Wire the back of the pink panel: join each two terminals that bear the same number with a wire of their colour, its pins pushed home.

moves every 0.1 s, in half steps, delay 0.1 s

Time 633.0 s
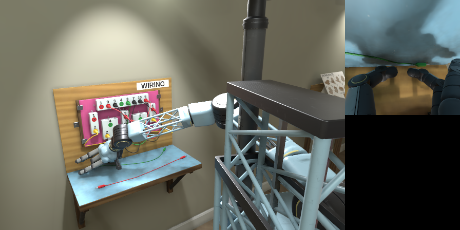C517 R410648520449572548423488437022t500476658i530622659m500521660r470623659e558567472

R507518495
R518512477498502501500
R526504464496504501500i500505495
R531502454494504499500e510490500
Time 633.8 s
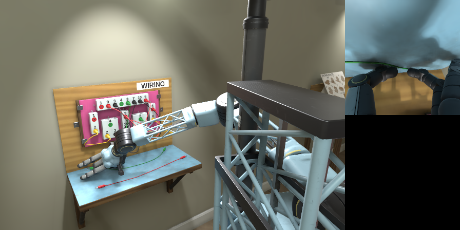C517 R416651510451573547421485441021t500477658i530622660m500521660r470623659e563565473

R538502446490506500500e510492500
R536502447493508500500e508498501
R534500451493508500500i500503497e504494499
R524490465494504499500
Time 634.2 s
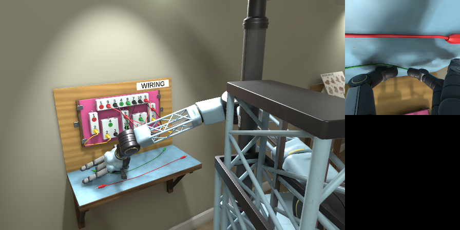C517 R424650499453576546418482445021t500477658i530621660m500521660r470623659e568562473

R513478481
R503472490498492497500i500503497
R496474491499480496500
R493480490500470493500e502496499
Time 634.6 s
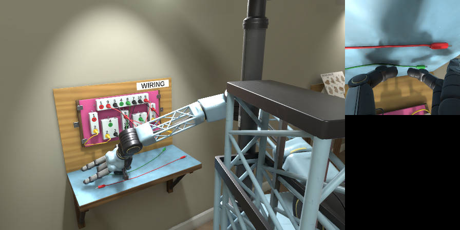C517 R426647494454577544418482446021t500477658i530620661m500521660r470623659e570558472

R492486486500464493500i500503497
R492488481500460493500
R492488481501462494500i500503497
R493490487501468494500i500503497
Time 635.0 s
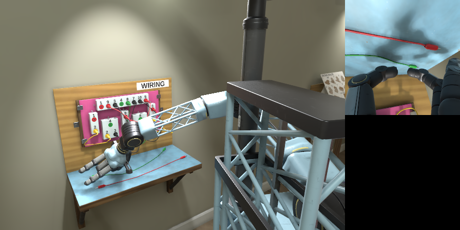C517 R424644491449580532432486428021t500477658i530618663m500521660r470623659e573556472

R496494491499476496500e491518504
hold
hold
Ri500506495
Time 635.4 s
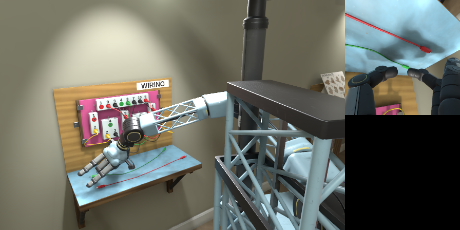C517 R423642489447581523445488417021t500477658i530616665m500521660r470623659e575558473

R502500499500500500500
hold
Ri500505496
R501500502t500498500i500505496m500501500
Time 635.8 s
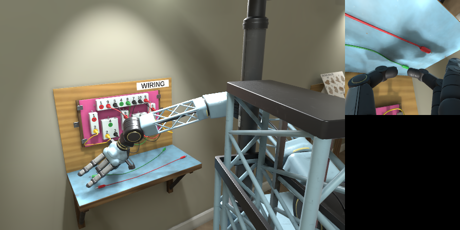C517 R423642489447581523446488417021t500477658i530618663m500521660r470623659e575558473

R498500504500496500500i500505496
R493502505500490500500t500499500i500504496
R489504508502482499500
R482504513502476499500
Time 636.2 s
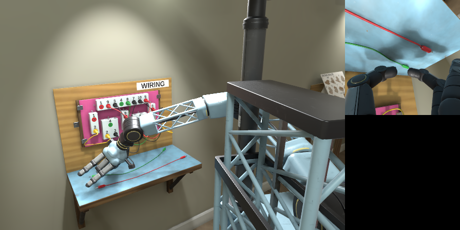C517 R422642489446581521448488415023t500475658i530623659m500522660r470623659e574559473

R476506517502470499500
R472506520502466499500
R474506519502466499500e466562507
R477504516502470499500e463556504
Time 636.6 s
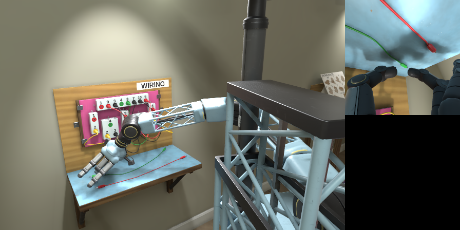C517 R417643492444582511466489407023t500475658i530624657m500522660r470623659e572566475

R484506512502480499500e468540500
R490502507503488500500
R497500502503494500500
hold
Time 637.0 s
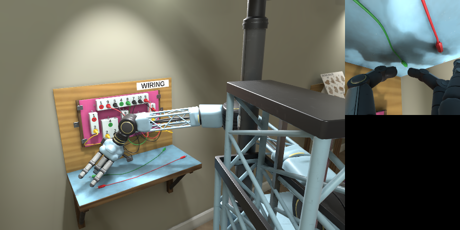C517 R413644494444582503481491402023t500475658i530624657m500522660r470623659e568574476

hold
hold
R496504498
R488508497
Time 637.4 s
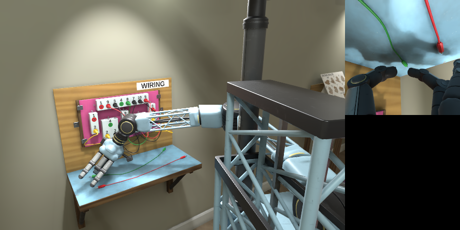C517 R413644495444582503482491402023t500475658i530624657m500522660r470623659e568575476

R478514493500498500500
R473518493
R475522493500498500500
R485524496
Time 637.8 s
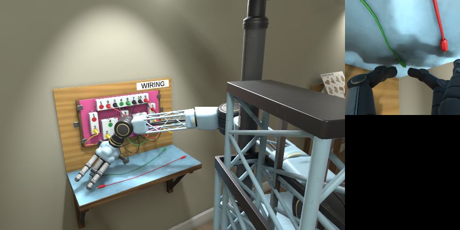C517 R408647494444583502483491402023t500475658i530624657m500522660r470623659e564576475

R495524496
R500520500e482524498
R502514499e482520498
R503510500e483512497
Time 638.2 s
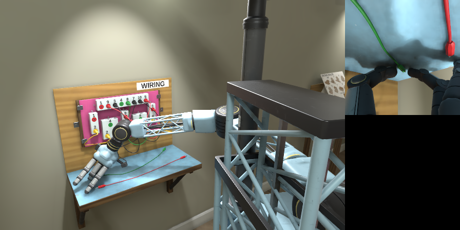C517 R407651493444583502484491402023t500475658i530624657m500522660r470623659e561579475

R503506500e485504496
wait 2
Rt500503501m500496500r500502498
R506506501t500505501m500495500
Rm500495500
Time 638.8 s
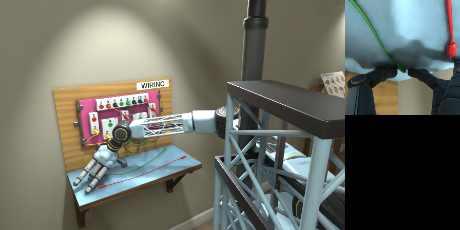C517 R407651493444583502484492402022t500476657i530625657m500522660r470622659e561580475

Rt500504500m500495500
Rt500503500m500495500
Rt500503500m500495500
Rm500495500
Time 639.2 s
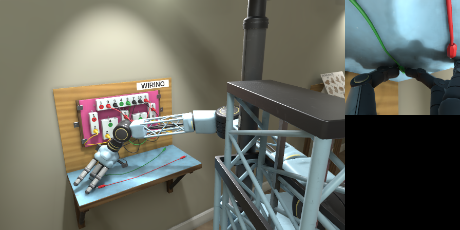C517 R407651493444583502483491402011t500481657i530625656m500515660r470622660e562580475

R502504499t500503501m500495500
R502500499t500501500i500499501m500496498
R502496499t500506496i500495505m500488492r500499500
R504488495t500512492i500493506m500480486r500496503
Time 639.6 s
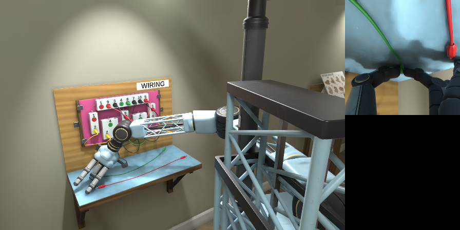C517 R407651493444583502483491402005t500483658i530625657m500511661r470622660e562580475

R510478490t500511493i500493506m500483489r500493506
R521470478t500510495i500492506m500485492r500494505
R530470466t500508496i500492506m500489494r500495504
R537472456i500492506e523472501
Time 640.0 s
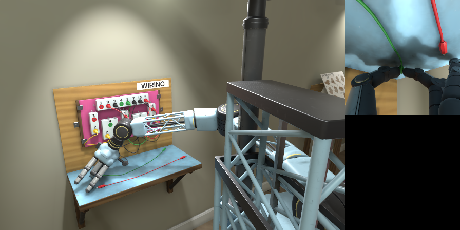C517 R409648491444583502483491402004t500483658i530617663m500511660r470613667e564576475

R542478455i500492505r500497502
R537484462t500508495i500492505m500488493
R523488474t500510494i500492505m500485491
R512496486t500509494i500492505m500486492r500498501
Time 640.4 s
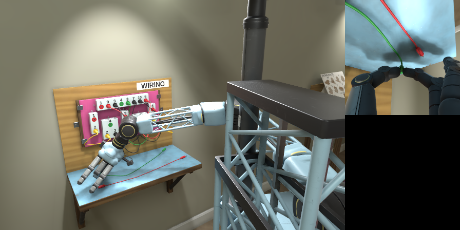C517 R416643483443582503483492402004t500483658i530607670m500511660r470608670e572569476

Rt500508495m500489494
R503500500i500497501r500498501
Rr500497502
Ri500499500r500496502
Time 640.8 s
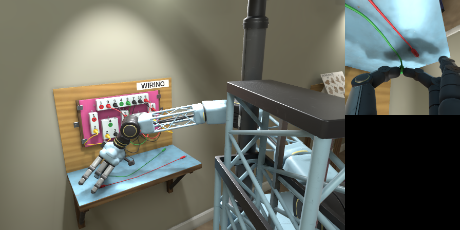C517 R417642481444583502483491402004t500483658i530599675m500511660r470606671e573568476

Ri500497501
R504498499500502500500
R509494499500504500500i500496502r500497501
R515488497502510499500
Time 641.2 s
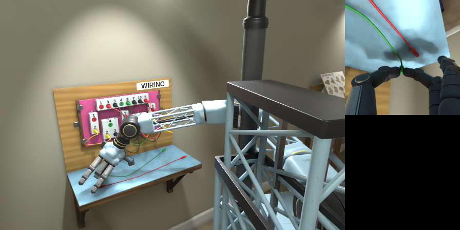C517 R417642481444583502483491402004t500483658i530597675m500511660r470602673e573568476

R523482494504516499500r500496502
R531472488506522498500m500488494r500496502e498442484
R538462488508528497500t500510494m500485492
R542458487511532495500t500512493m500483490
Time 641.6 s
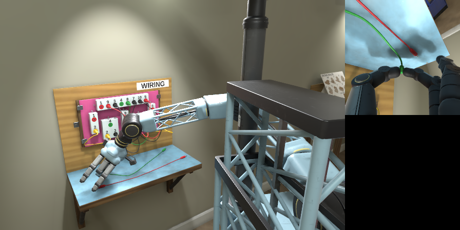C517 R421638480445583510473494404004t500483658i530595677m500511660r470598675e576559474

R541454488514532492500t500513492m500481488r500498500
R540456491516530488500t500514491m500479486e468416459
R534456493518530487500t500516489m500476484r500499500e457426457
R531458495521528485500e445432453
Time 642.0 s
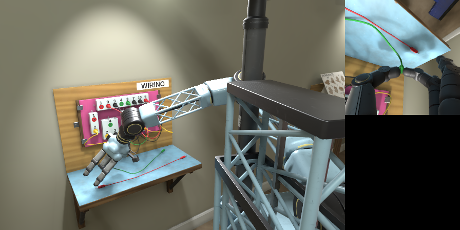C517 R430629479453583529453504412004t500483658i530594677m500511661r470595676e576541467

R528458497523526481500t500517489m500475484e435436450
R526458499523526481500e430444450
R523460498523524481500e428454451
R522464497520522483500
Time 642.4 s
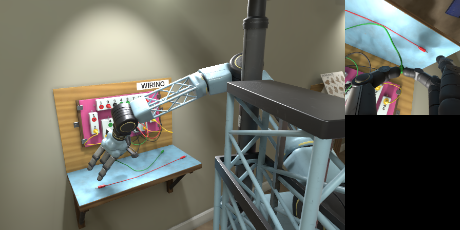C517 R436620479469581549439523424004t500483658i530594677m500511661r470595676e568527457

R519470499517518486500
R514478500513514488500
R510486500509510491500
R506494498505506494500t500516490m500477485
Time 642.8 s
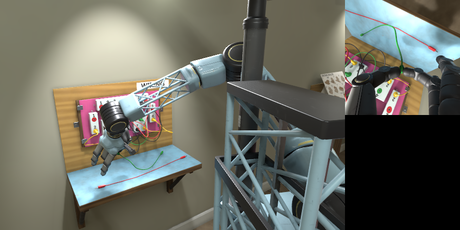C517 R440614479484577562433537436004t500484658i530594677m500511661r470595676e561519450

Rt500513492i500498500m500482488r500498501
Rt500509494i500497501m500487492r500496502
Ri500499500r500498501
hold
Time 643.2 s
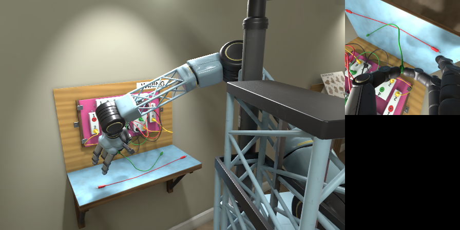C517 R440613479488576564432541439004t500484659i530592677m500511661r470593677e558518448

Ri500501499m500487493r500502499
R503500500
R505500504 B500500501
B500500503
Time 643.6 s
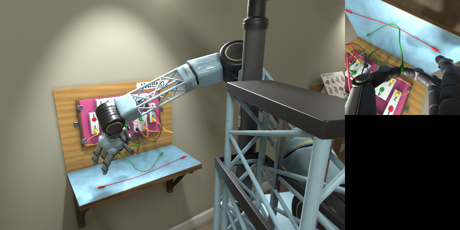C517 R440613479488576564432541439004t500484658i530593677m500511662r470593677e558518448

R505500504500502500500 B500500505
R505500504 B500500507
R510502508 B500500509
R512502511500502500500 B500500510
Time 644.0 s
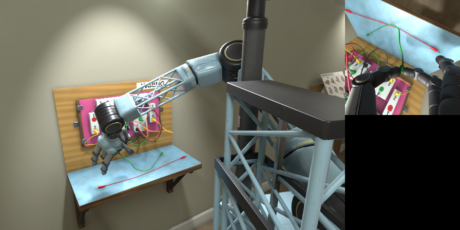C517 R439612478488576564432541439004t500484658i530593676m500511662r470594677e558518448

R515500514500504500500 B500500512
R518500519 B500500513
R522500522500504500500e501510509 B500500515
R525500524500506500500 B500500516
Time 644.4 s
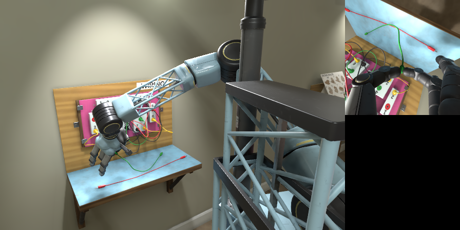C517 R438613476487576564433541438004t500484658i530593676m500511662r470594677e556518448

R526500526498506501500 B500500518
R530502529501506502500 B500500519
R531502533501508502500 B500500520
R532502535500508500500 B500500521
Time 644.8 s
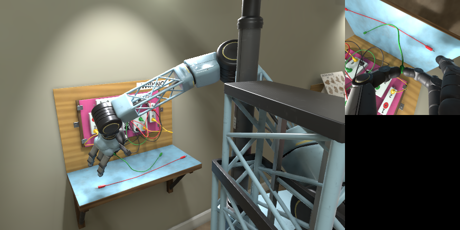C517 R437613475486576564434540437004t500484658i530593676m500511662r470594677e556518448

R535498538500508500500e508508509 B500500523
R538500541500508500500 B500500524
R539502540500508500500 B500500524
R540500545500510500500 B500500524
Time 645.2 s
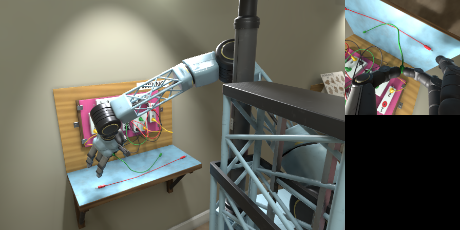C517 R436613473485576564434540436004t500484658i530593676m500511662r470594677e554517448

R542500546500510500500 B500500525
R543500546500510500500e513504509 B500500526
R544502546500510500500e514506511 B500500526
R544502549500510500500e513504510 B500500526
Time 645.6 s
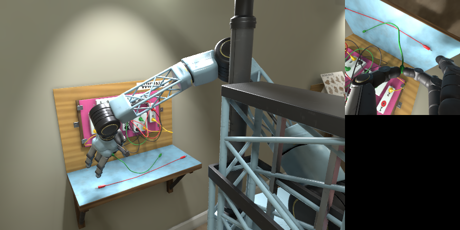C517 R435612473485576564434540436004t500484658i530593676m500511662r470594677e553516448

R543502550500510500500e514502508 B500500526
R544500550500510500500e515502507 B500500527
R545500550500510500500e515502505 B500500526
R546502550500510500500e515500506 B500500527
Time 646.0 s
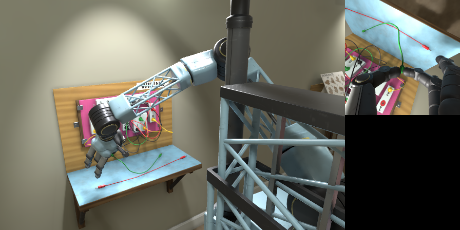C517 R435613472485576563435540436004t500484658i530593676m500511662r470594677e553515449

R544502547500510500500e513500507 B501500528
R541500546500510500500e510500505 B502500528
R542500547500510500500e510500506 B502500525
R544500551500510500500e514500505 B500500523
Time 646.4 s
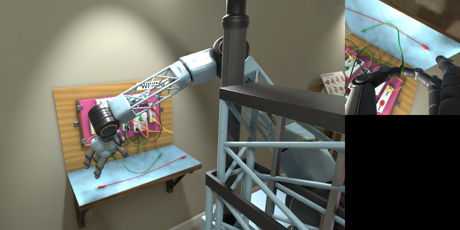C517 R434613471484576563435540436004t500484658i530593676m500511662r470594677e552514448

R545500553500510500500e516500507 B499500521
R544500552500510500500e513500505 B499500520
R544500548500510500500e511500506 B499500519
R540502541500510500500e509500504 B499500518
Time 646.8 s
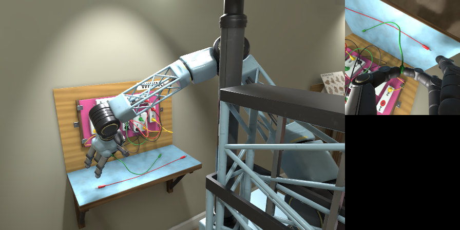C517 R435612473485576563435540436004t500484658i530593676m500511662r470594677e552513449

R535502539500510500500e507502503 B500500516
R534502537500508500500e507502503 B501500514
R534502538500508500500 B501500513
R530500532500506500500 B501500512
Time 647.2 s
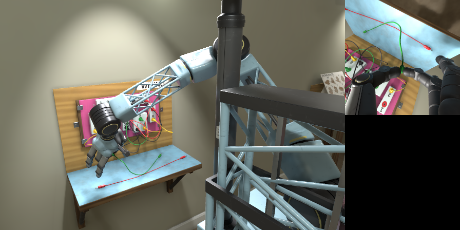C517 R436613474485576564434540437004t500484658i530593676m500511662r470594677e552513449

R525500527500506500500 B501500511
R525500525500506500500 B501500509
R521502524 B500500507
R518502518500504500500t500508495i500501500m500487491r500501500 B500500506
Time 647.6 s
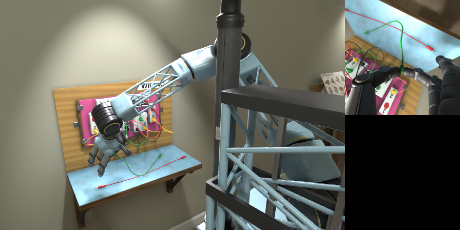C517 R437612475486576564433540438004t500484658i530593676m500511662r470594677e553512448

R516502517 B500500505
R513500513e492506503
R511500511500502500500
R509502507
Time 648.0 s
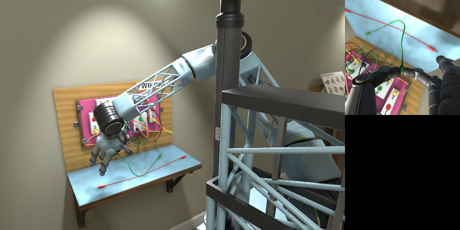C517 R439612477487576564433540438004t500484658i530594676m500511661r470595676e554511449

R504502504
R504502504
hold
R504500502
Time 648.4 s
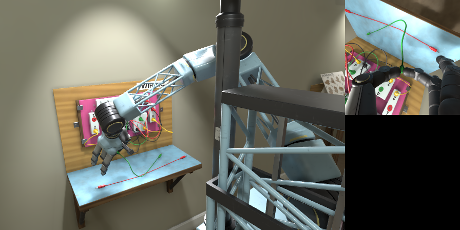C517 R440613478487576564432540439004t500484658i530594676m500511661r470595676e554511449

R504500502
hold
hold
hold
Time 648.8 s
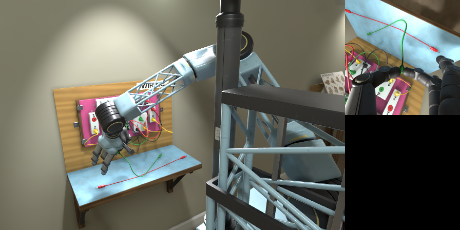C517 R440613478487576564432540438004t500484658i530594676m500511661r470595676e555511449

R500498504502502498500
R499496508503504494500
R497490516507506489500
R496486524513510485500
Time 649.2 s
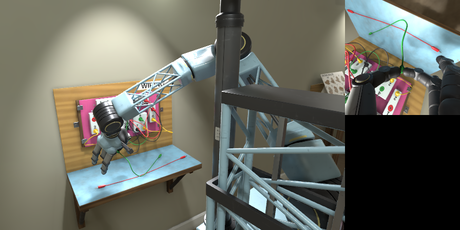C517 R439612479490575565432543440004t500484658i530594676m500511661r470595676e553511449

R491480535516514479500
R489478541520516474500t500509494m500485491
R490476545522518470500t500511494m500483490
R490476545522518470500t500512493m500481488e406542478
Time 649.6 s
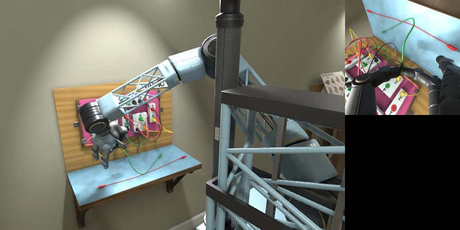C517 R438607487508567573435560452004t500484658i530594676m500511661r470595676e542513445

R486478545523514468500t500514492m500478486e408546480
R488480547523510468500t500515490m500476483e414546477
R488480547523506468500t500516489m500474482e418544475
R488484549523504468500e426546476
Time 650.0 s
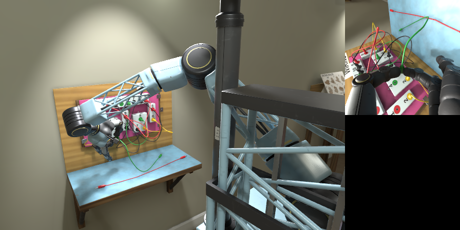C517 R436602496528552581447578468004t500484659i530594676m500511661r470595676e527521442

R486486549522502472500e434546481
R484490546516500477500
R485492541511500485500
R489498535507498489500
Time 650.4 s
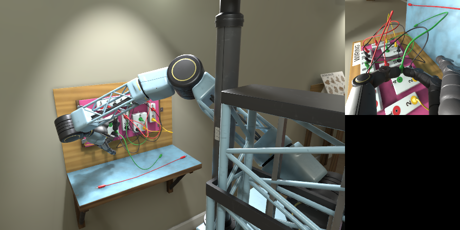C517 R433599506538536585463590479004t500484659i530594676m500511661r470595676e516529439

R490500523506498496500
R493500515t500515490m500476484r500499500
Rt500512492i500498501m500481487r500498501
R502502504t500509495i500497502m500486492r500496501
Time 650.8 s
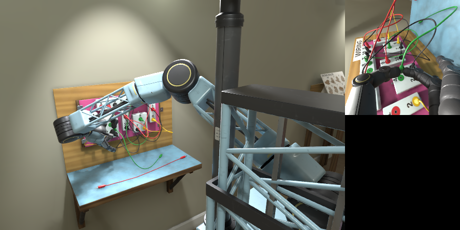C517 R430598510539532587466592481004t500484659i530594676m500511661r470594677e512532439

Ri500498501r500499500
Ri500501500
Rr500502499
hold
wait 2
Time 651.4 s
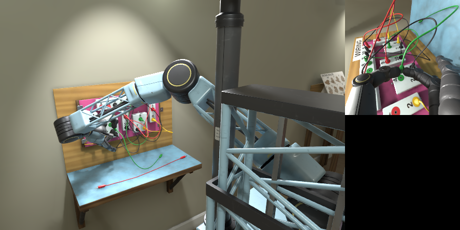C517 R431598510538532587466592481004t500484659i530594677m500511661r470593677e512532439

R493500509498500500500
R485498515498500498500
R480498520496500498500
R482496520498500498500
R490498519
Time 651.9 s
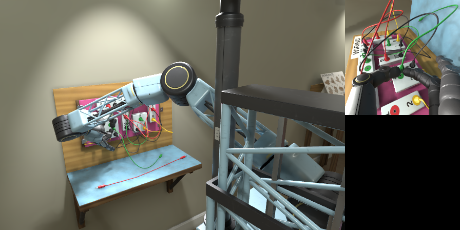C517 R428598513539533586466592480004t500484659i530594677m500511661r470593677e510535439

R495502516
hold
hold
hold
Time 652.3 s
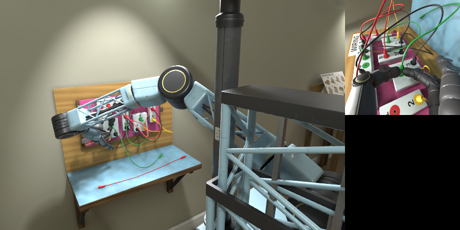C517 R426598516539533586467592480004t500484659i530594677m500511661r470593676e509537439

hold
R502502504
R501502506
R501502510
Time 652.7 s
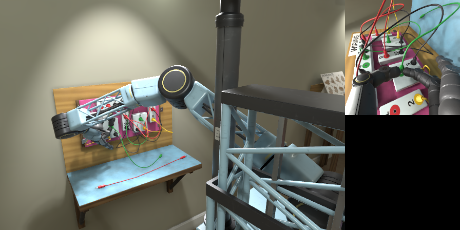C517 R426598516539533586467592480004t500484659i530594677m500511661r470593676e509537439

R501502510
R501502510
R501502508
R501500506i500501499m500484491r500501500
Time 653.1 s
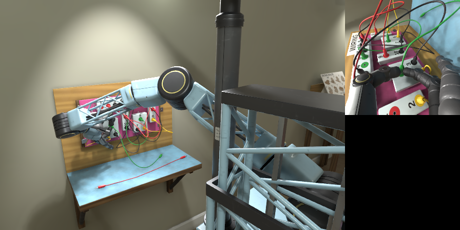C517 R425598518539533586467592480004t500484659i530594677m500511661r470593676e508538439

R500500504
R498502504t500510494
R498502504t500512493m500482488
R501502506t500513492m500480487
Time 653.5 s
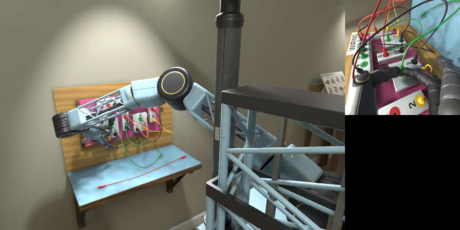C517 R425598518539533586467592480004t500484659i530595676m500511662r470595676e508538439

R501502506t500515491m500477485e490514499
R499502506t500516490m500475483
R499502506t500518489m500473481
R499502506
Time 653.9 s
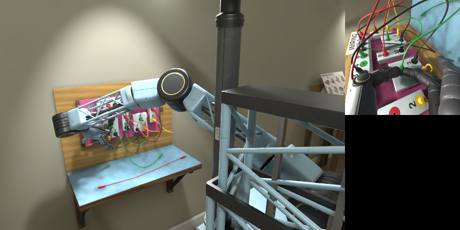C517 R425598519539533586467592479004t500484659i530595676m500511662r470595676e508539440

R499502506m500473480
hold
hold
hold
